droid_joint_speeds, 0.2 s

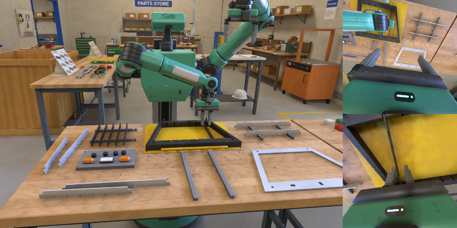R joints 108 -7 -108 96 -73 69 -83, 428 169 59, 0 -1 -100, 0 -100 1, 24. L joints 157 40 -126 90 137 -104 40, 487 278 464, 0 0 -100, 0 100 0, 110. Torso joints 586. Base. Camera 1516 -127 509, -93 10 -34, 11 99 1

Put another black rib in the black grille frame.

[0.19, 0.46, -0.04, 0.53, 0.02, -0.06, 0.02, 0.78, 0.00, 0.00, 0.00, 0.01, 0.00, 0.01, 0.00, 0.00, 0.003, 0.000, 0.000, 0.00]
